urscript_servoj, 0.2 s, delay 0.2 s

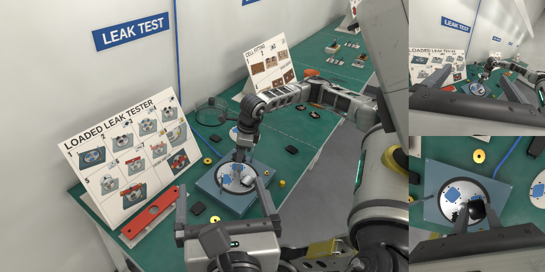R joints 76 42 -77 111 -103 93 46, 423 -143 98, 8 3 -100, 36 -93 0, 37. L joints 23 36 45 138 -70 89 2, 310 238 392, 57 -82 -7, -81 -57 8, 110. Torso joints 377. Base. Camera 208 467 708, 39 -66 -64, -86 -52 1
servoj([1.3183, 0.7298, -1.3509, 1.9397, -1.7925, 1.6260, 0.8034]) # right
rq_move(169) # right
servoj([0.3985, 0.6229, 0.7869, 2.4136, -1.2232, 1.5454, 0.0402]) # left
rq_move(0) # left
set_torso([0.377])
set_base([0.000, 0.000, 0.0000])

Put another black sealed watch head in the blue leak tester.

servoj([1.2969, 0.7401, -1.3573, 1.9473, -1.8164, 1.6020, 0.8015]) # right
rq_move(192) # right
servoj([0.3990, 0.6232, 0.7860, 2.4141, -1.2237, 1.5448, 0.0407]) # left
